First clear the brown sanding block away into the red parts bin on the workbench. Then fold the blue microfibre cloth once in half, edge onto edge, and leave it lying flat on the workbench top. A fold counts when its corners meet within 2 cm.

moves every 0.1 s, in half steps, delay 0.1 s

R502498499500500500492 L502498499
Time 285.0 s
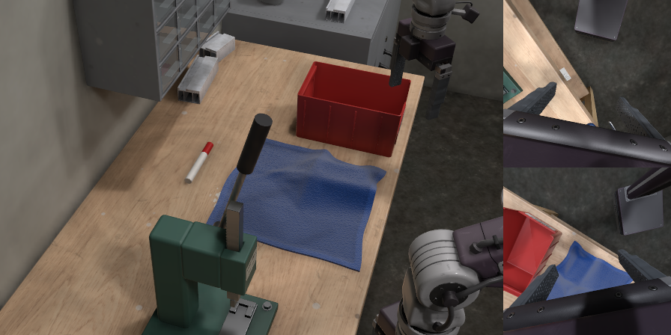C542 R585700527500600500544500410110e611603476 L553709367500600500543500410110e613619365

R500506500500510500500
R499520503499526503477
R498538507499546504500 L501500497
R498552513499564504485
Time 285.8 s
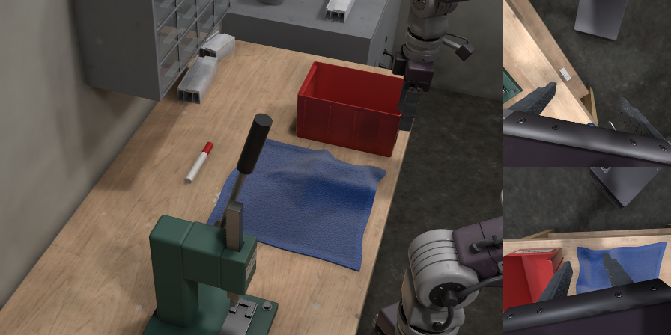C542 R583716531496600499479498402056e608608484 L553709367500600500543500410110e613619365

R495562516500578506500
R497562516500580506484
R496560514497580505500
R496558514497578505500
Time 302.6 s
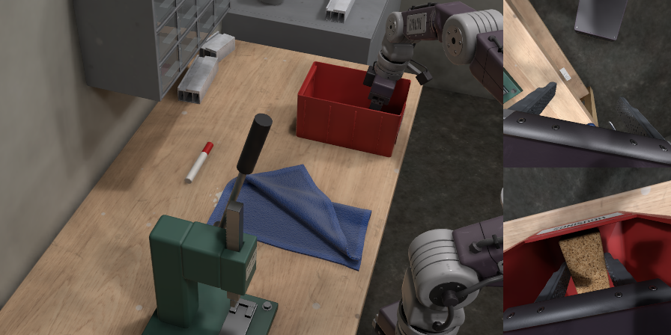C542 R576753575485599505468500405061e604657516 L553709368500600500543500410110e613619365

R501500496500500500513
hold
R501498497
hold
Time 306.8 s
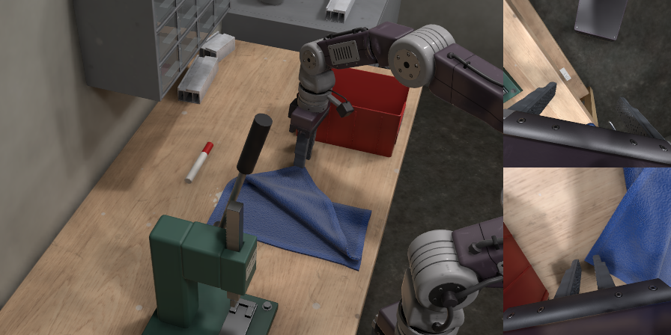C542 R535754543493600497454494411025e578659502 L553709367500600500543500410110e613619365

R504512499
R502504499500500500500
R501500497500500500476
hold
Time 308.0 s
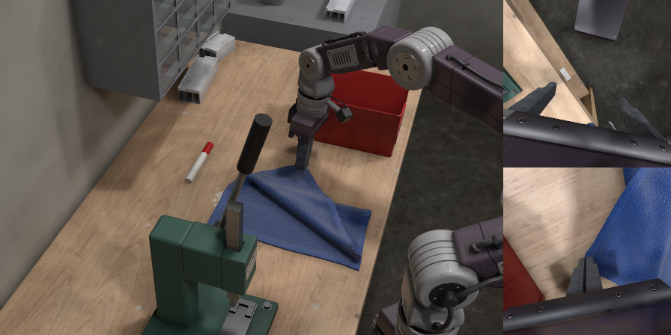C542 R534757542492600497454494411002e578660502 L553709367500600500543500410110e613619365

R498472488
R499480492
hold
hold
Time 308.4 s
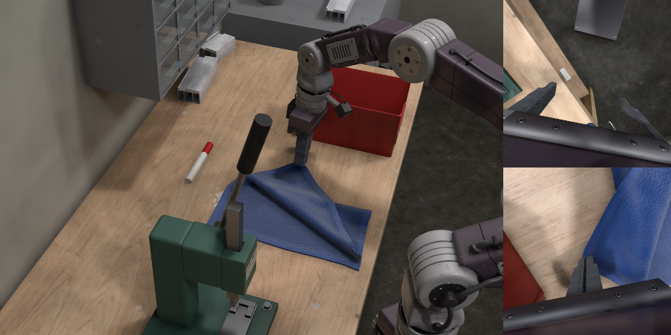C542 R534752540493600497454494411002e577655500 L553709367500600500543500410110e613619365

R504498499
hold
hold
R495478491499504503500
R485458480499508504500
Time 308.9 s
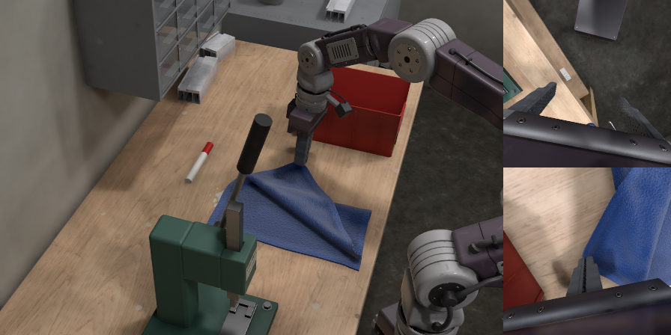C542 R534752540493600497454494411002e577655500 L553709367500600500543500410110e613619365

R468438462500516506500
R455430448500522506500
R442432435499528509500
R436442431499530511500
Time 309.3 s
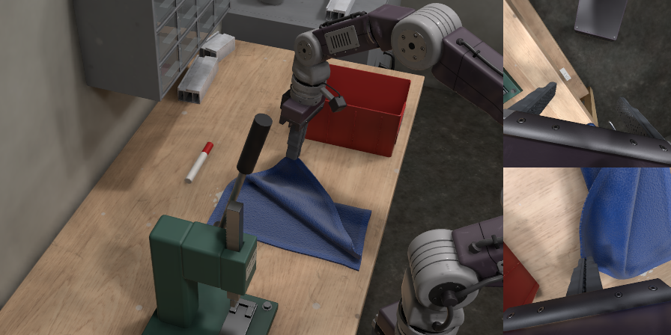C542 R527742534488599498445492417002e576644495 L553709367500600500543500410110e613619365

R433456426499530511500
R430468424499530511500
R428482423499528511500
R430492424499526511500
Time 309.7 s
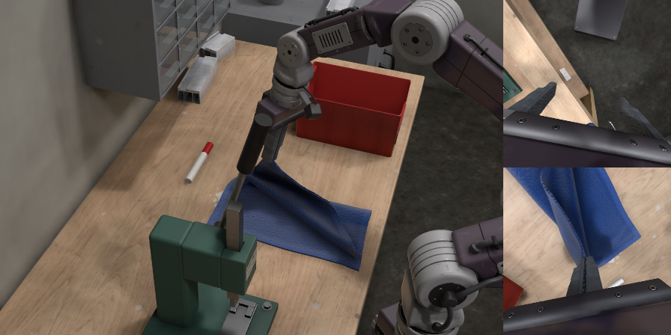C542 R513732519481598502429488430002e572636485 L553709367500600500543500410110e613619365

R442500435499520511500
R459502453501514508500
R481500475499508504500
hold
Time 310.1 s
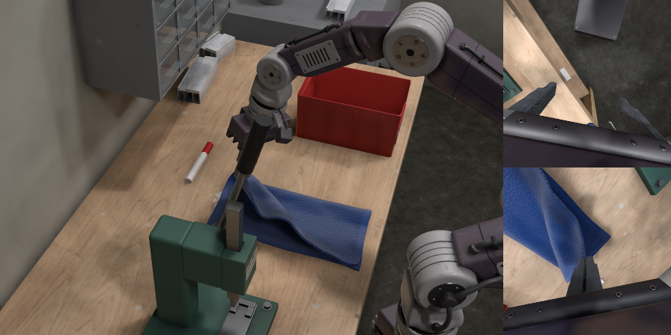C542 R500732506476597505421483441002e567636477 L553709367500600500543500410110e613619365

hold
hold
R502498499
hold
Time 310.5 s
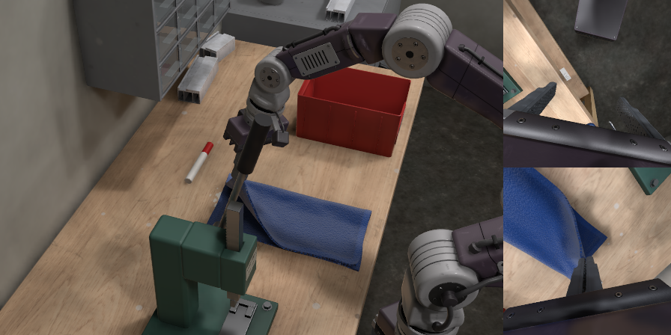C542 R499732505475597505420483443002e567636476 L553709367500600500543500410110e613619365

hold
hold
hold
R494504489501504502500
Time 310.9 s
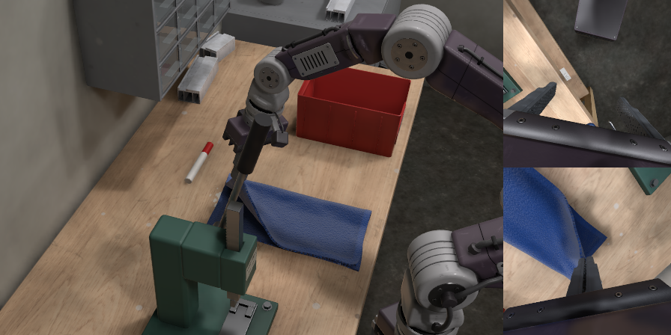C542 R499732505475597505420483443002e567636476 L553709367500600500544500410110e613619365

R483514476501508504500
R470532468501510504500
R464546468499512504500
R464556474500512506500
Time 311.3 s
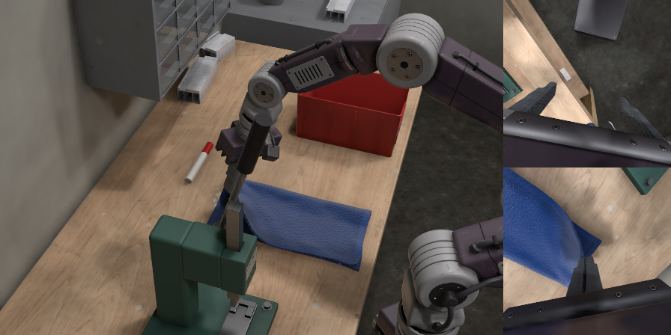C542 R494737500474596507417482447002e565639474 L553709367500600500543500410110e613619365

R470558481500510506500
R478556486501508504500
R484550491
R490536495501502502500
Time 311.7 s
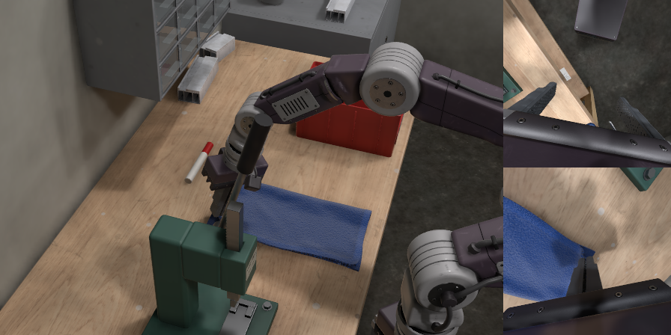C542 R488750496473596509414480453002e559650472 L553709367500600500543500410110e614619365

R496522499
R500508500
R502500499501500502518
hold
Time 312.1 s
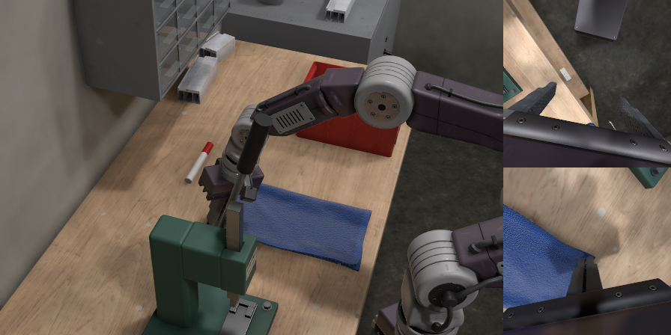C542 R487754496472596509414479453002e558656472 L553709367500600500543500410110e614619365

hold
hold
hold
hold
R504480501
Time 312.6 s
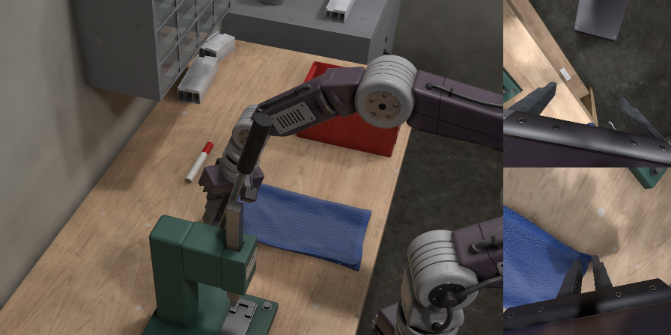C542 R487754496472595509414479453020e558656471 L553709367500600500543500410110e613619365

R506458500
R515436499
R523422501499500498509
R544418504496500489500
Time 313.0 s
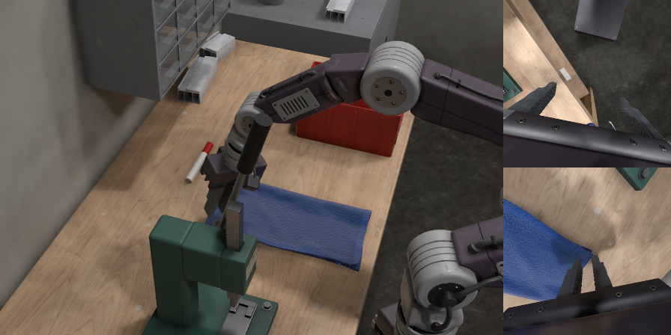C542 R488745496471595509414479453020e559649471 L553709367500600500543500410110e613619365

R564424508494498481518
R578430512492498477500
R582434512492498475508
R584434512492498475500
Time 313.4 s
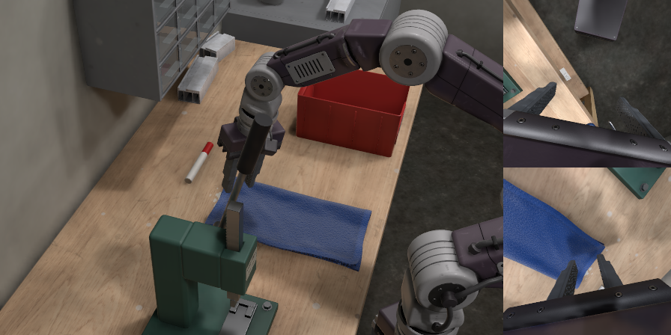C542 R501730498483598505413487453046e565636472 L553709367500600500543500410110e613619365

R582436510492498477504
R569446510495500480500
R553460507497500484500
R530478502497500491500
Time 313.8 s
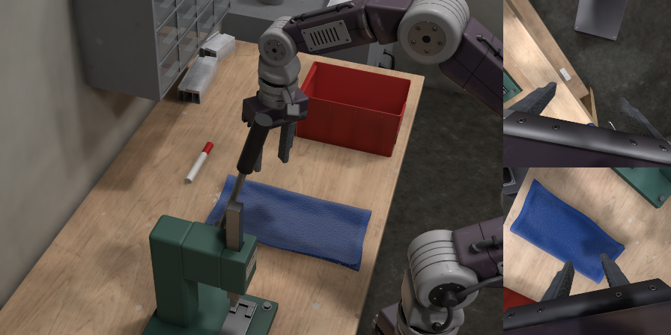C542 R515718500497600501412498452050e571628474 L553709367500600500543500410110e613619365

hold
hold
hold
hold
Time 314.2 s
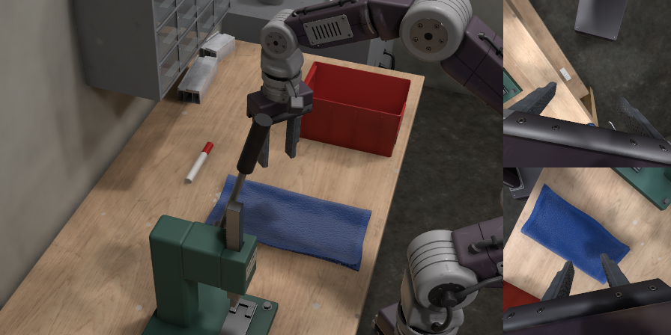C542 R517716501500600500412500452050e572627474 L553709367500600500543500410110e613619365

hold
hold
hold
hold
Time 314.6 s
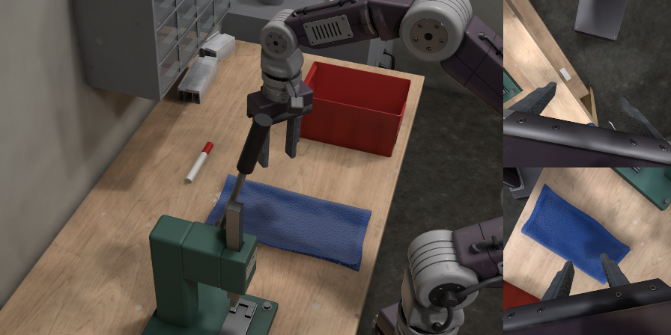C542 R517716501500600500412500452050e572627474 L553709367500600500543500410110e613619365

hold
hold
hold
hold
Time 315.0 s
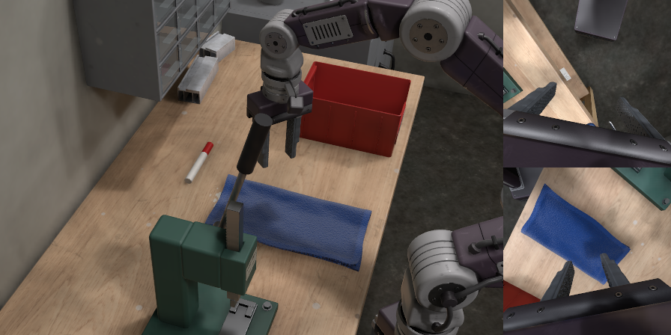C542 R517716501500600500412500452050e572627474 L553709367500600500543500410110e613619365

done
